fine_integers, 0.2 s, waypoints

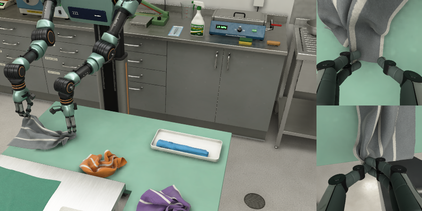R 629 -99 944, 0 3 -100, 100 -5 0, 0, tips 0 -6 145, 12 1 145, -12 3 147. L 589 116 887, 1 1 -100, -77 -64 -2, 30, tips 0 24 145, 12 -23 147, -12 -23 147. Base. Camera 1698 939 1884, -79 -27 -55, -32 95 1
62928,-9923,94355,-22540,-21546,-379,0,0,-560,14483,1151,109,14504,-1152,341,14702,58945,11620,88731,-28315,13297,-123,2976,0,2388,14535,1151,-2312,14652,-1152,-2285,14686,0,0,0

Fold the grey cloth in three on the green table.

62919,-9913,94370,-22542,-21552,-377,0,0,1925,12916,1151,-1500,13618,-1152,-1812,13517,58995,11616,87394,-28317,13294,-156,2958,0,2398,14532,1152,-2323,14647,-1152,-2296,14681,6,0,0
